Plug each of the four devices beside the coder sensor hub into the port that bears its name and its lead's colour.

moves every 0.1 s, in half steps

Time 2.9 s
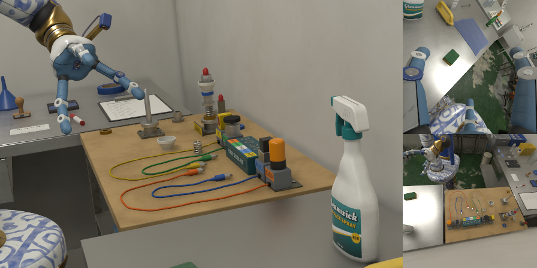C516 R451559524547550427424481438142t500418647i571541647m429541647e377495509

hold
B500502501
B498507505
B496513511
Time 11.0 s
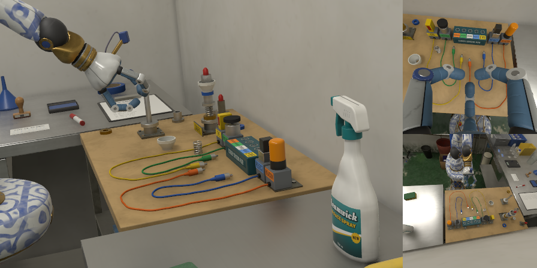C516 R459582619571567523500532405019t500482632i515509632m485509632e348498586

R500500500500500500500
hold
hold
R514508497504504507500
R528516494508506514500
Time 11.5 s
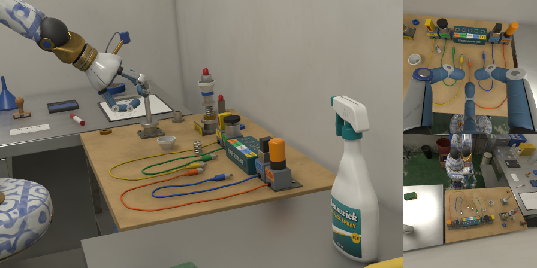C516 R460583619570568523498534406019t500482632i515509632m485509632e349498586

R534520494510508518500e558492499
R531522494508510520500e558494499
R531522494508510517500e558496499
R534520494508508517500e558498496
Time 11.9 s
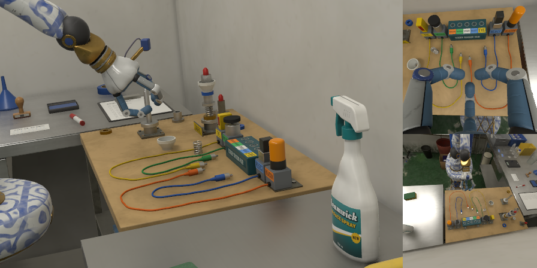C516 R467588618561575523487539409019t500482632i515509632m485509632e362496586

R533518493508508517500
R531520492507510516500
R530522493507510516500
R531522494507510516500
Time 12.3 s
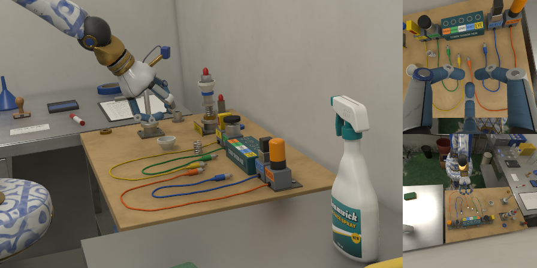C516 R473593616553581524476542412019t500482632i515509632m485509632e373497589

R530522493508510517500e538520555
R533526493507510518500e545526559
R551542492510516527500
R566562487511522534500
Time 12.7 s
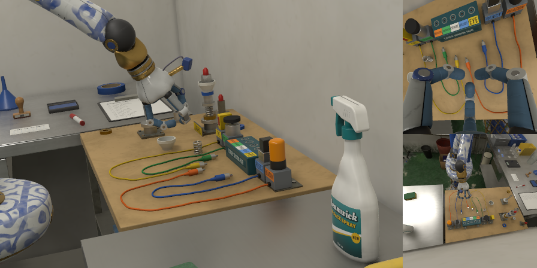C516 R481600615542587524461542418019t500482632i515509632m485509632e385504603

R566578487511524534500
R557580486510520530500e605586554
R540574489507516521500e582580543
R525564494504510513500e552566535
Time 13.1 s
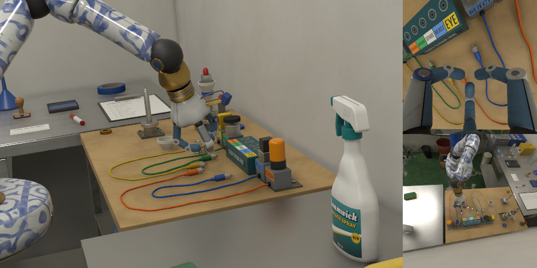C516 R493617613525593525440535428019t500482632i515509632m485509632e407522615

R511546497
R504530499501502501500
R501514499
hold
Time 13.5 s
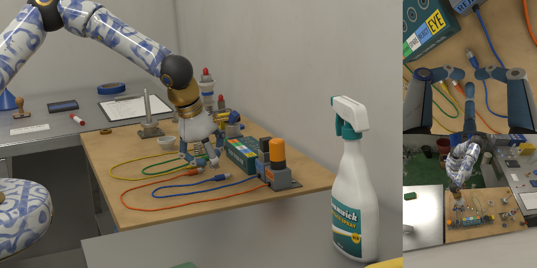C516 R495625612522594526437534430019t500482632i515509632m485509632e412528618

R500498500499500499500
hold
R500502500
R497514500
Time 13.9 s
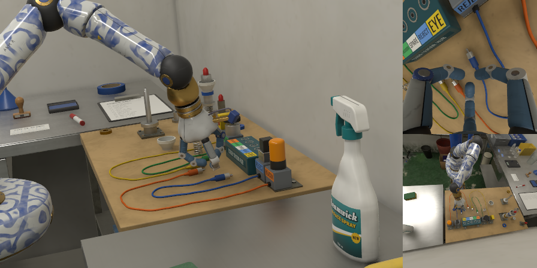C516 R495625612523594526438534430019t500482632i515509632m485509632e411528618

R497528500499502501500e504520516
R497534500e506532525
R497534500e507528518
R499526499
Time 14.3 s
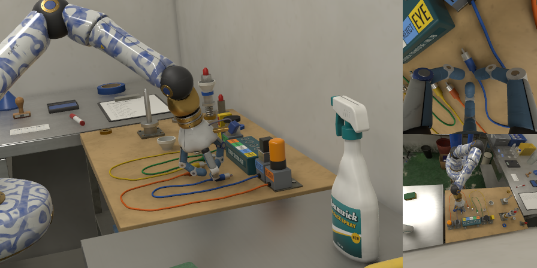C516 R494632613522594525437533430019t500482632i515509632m485509632e413534622

R500518497
R500514500
R499508501
R500502500
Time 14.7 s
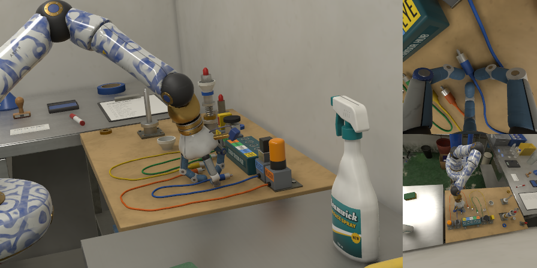C516 R494635612523594525437534430019t500482632i515508632m485508632e414535622

hold
R500502500t500503500i498500501m502499501
Rt500502499i498499499m502499499
Rt500508496i490495494m510495494
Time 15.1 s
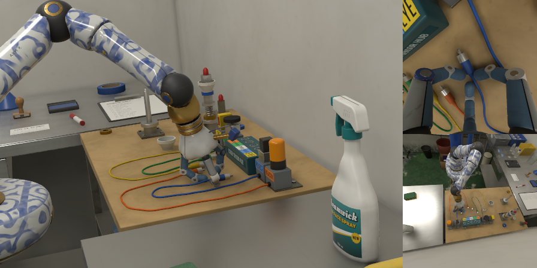C516 R494635612523594525437534430016t500484632i514508632m486508632e414535622

Rt500513491i483491487m517491487
Rt500513491i483490487m516491487
Rt500511493i483490487m514493489
R500500500t500512493i481490485m514493489
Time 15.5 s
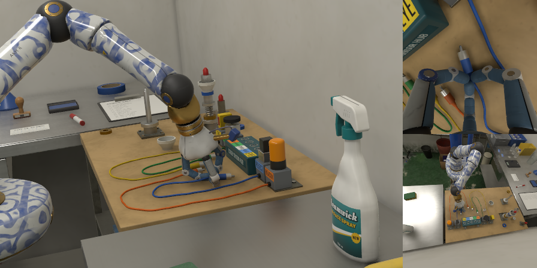C516 R494635612523594525437534430002t500491629i510505629m494503627e414535622

Rt500513492i480490484m515492488
R500500500i480489483m516492487
Rt500513491i479488482m516491486
hold
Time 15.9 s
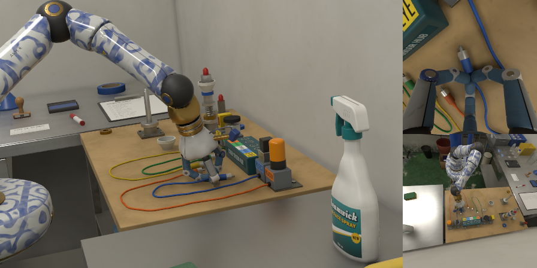C516 R494635612523594525437534430001t500492629i510505630m495503628e414535622

R500498500
R500492500t500514491i478488482m516490485
R500484500
R500474500i477488480
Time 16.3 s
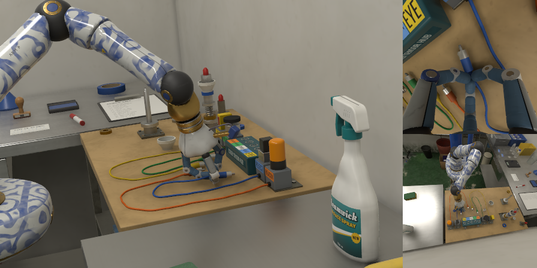C516 R494633612523594525437534430000t500493630i511505631m496503629e413535622

R500466500t500514489i476487479m517490482
R500462500
R500466500
R500480500
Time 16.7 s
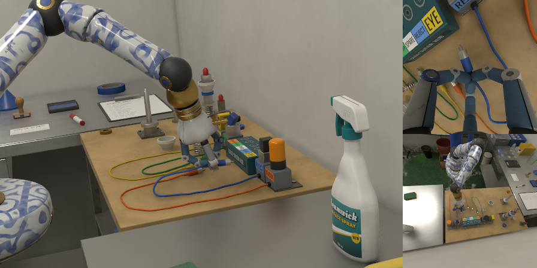C516 R494625612523594525437534430000t500493630i511505632m496503630e411531622

hold
R500498500
hold
hold
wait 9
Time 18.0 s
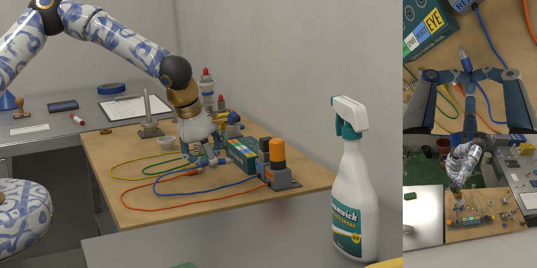C516 R494625612523594525437534430000t500493630i511505632m496503630e411531622

R500494500499490493500
R500488500496478487500
R499482499492466480500
R500476500489454472500
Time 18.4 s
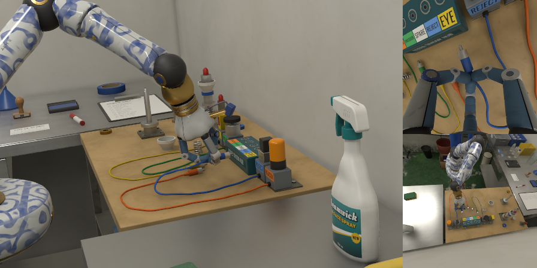C516 R494622612529592526456536418000t500493630i511505632m496503630e408528621

R500474503486446469500
R500474503482444467500e477464480
R503476503480446466500
R504476504479446465500
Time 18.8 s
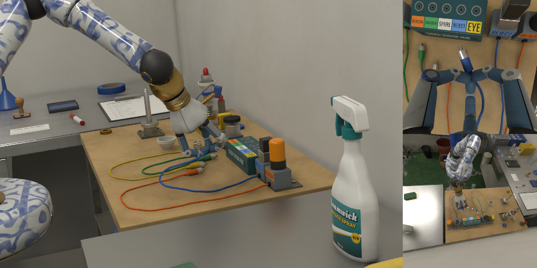C516 R495616613541587528502529404000t500493630i511505632m496503630e403521617

R504478507476446465500
R504480507475446463500
R506480506472446463500
R506482506470448465500
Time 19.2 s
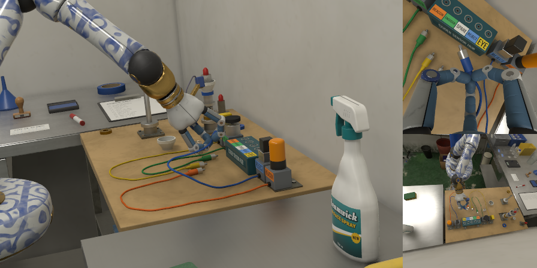C516 R496612615552580529545504411000t500493630i511505632m497503630e399516614

R508484509469450463500
R508484509468452462500e489494500
R510484510466454463500e489500508
R511486509463454463500e489512523
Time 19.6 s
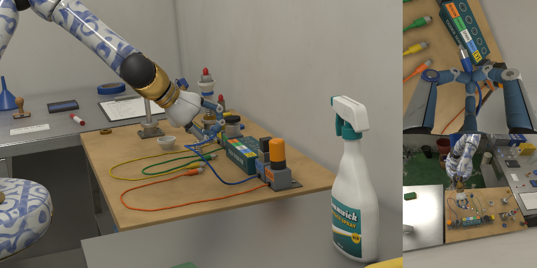C516 R499608617562572531569468435000t500493630i511505632m497503630e397515615

R513486510462456462500e487522535
R514488511462456462500e489530545
R516488513459458462500e489538551
R517490514458462460500e490546555
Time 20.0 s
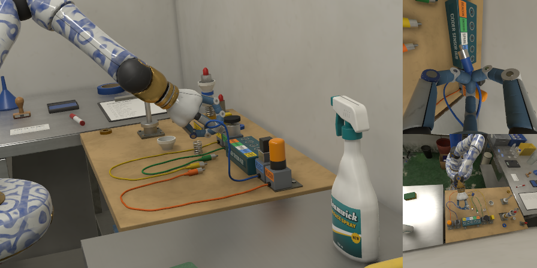C516 R502606619571562532570434473000t500493630i511505632m497503629e394521624

R518490513458462460500
R520490514455464460500
R524492516452466460500
R524494518453468462500
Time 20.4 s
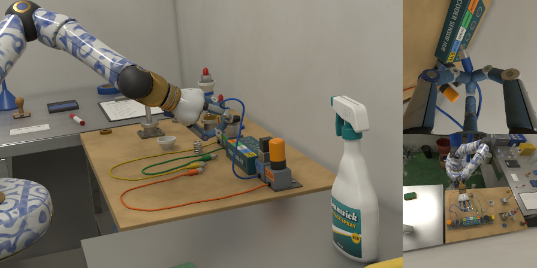C516 R507603623579552532549414516000t500493630i511505632m497503629e393535636

R530496518452470460500e498586549
R534498520452472460500e501586541
R538502521453476462500e510566524
R544506524456478465500e520542509
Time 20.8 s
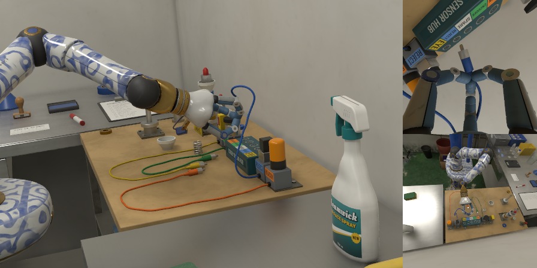C516 R514603627585541533522416550000t500493630i510505632m497503629e393551644

R551508523465484473500e528524497
R549510521475490480500e530526496
R540510517486494489500e521526499
R528508511494498494500e516520499
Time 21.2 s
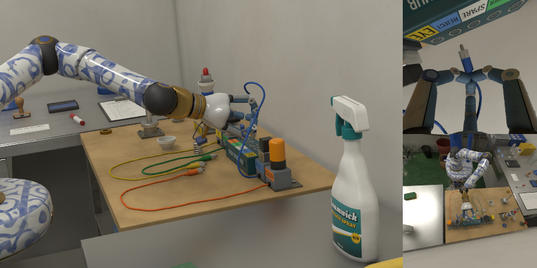C516 R525605632588535533503427568000t500493630i510505632m497503629e399557644

R516504504
hold
hold
R497506500497500497500e496508504
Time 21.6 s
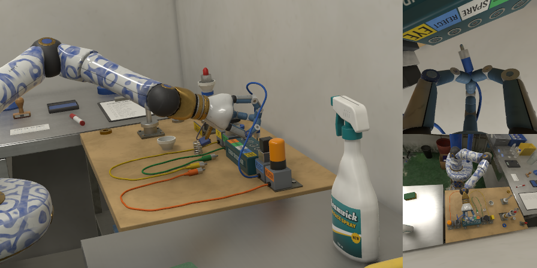C516 R526606632588534533503427568000t500493630i510505632m497503629e400558644

R497514500493500493500e494522508
R497520497493500493500e491556517
R499518499e489580520
R499512501499500499500e489562514
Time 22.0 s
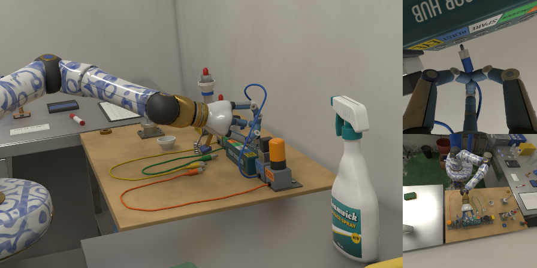C516 R526610632589532531500429571000t500493630i510505632m497503629e399569647

R500508503e494528506
R500506500e504508499
R501506499e506498497
R501504499e500498500
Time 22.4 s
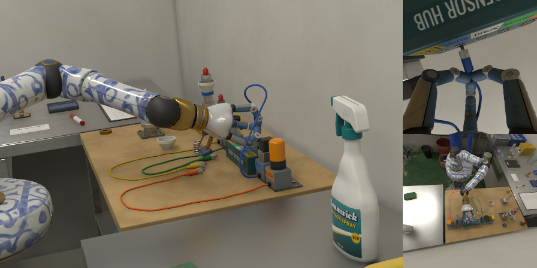C516 R526611632589532531500429571000t500493630i510505631m497504629e398572647

R500502500
hold
hold
hold
hold
